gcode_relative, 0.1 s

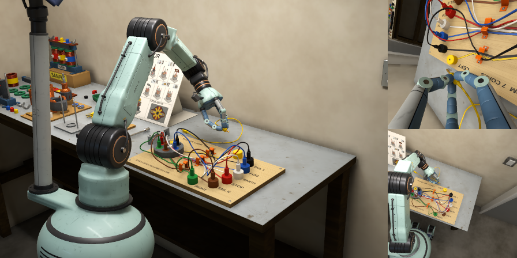R 458 -92 108, -25 -66 -71, 27 65 -71, 4, tips 0 -5 145, 11 5 146, -11 5 146. Base. Camera -943 -977 782, 75 54 -38, 57 -82 -5

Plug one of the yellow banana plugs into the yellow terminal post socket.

G91 G1 X-18.6 Y-6.2 Z-10.6 A-0.4 B0.4 C2.9 S0.0
